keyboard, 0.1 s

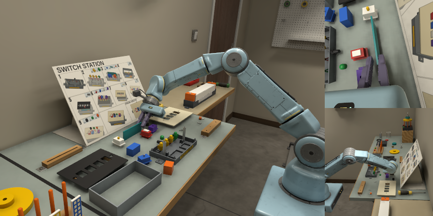R -71 401 901, -38 67 -64, -85 1 52, 13. Camera 437, 2 34 94, 100 -5 0

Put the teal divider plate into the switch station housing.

> a1 w1
